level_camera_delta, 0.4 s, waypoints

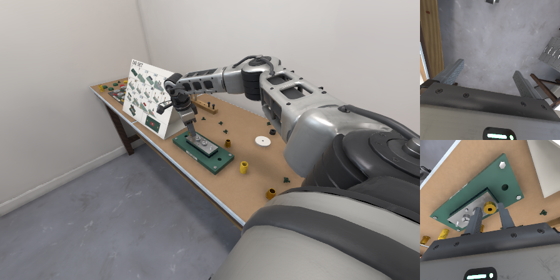R -79 404 541, 18 98 7, -39 0 92, 36. L -424 122 66, 0 100 0, -70 0 -72, 110. Base. Head -46 40. Camera 1265, 0 64 76, 100 0 0

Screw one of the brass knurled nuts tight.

R501503501493500516500 B500500500 E500500
